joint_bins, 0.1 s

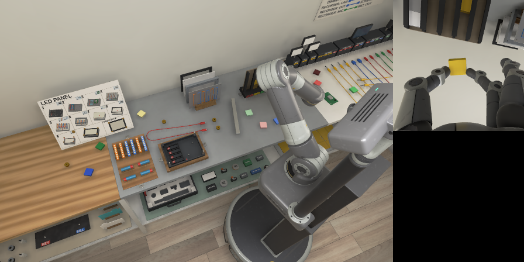R joints -11 43 -72 140 -8 -107 -18, 531 -320 291, 96 -17 -23, 15 98 -12, 36, tips 0 -31 176, 30 101 173, 0 28 178, -30 101 173. Torso joints 795. Base. Camera -49 676 1334, 43 -33 -84, -62 -79 0

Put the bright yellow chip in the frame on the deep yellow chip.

137 134 152 122 157 122 126 35 128 128 128 128 128 128 128 128 128 128 128 128 128 128 128 128
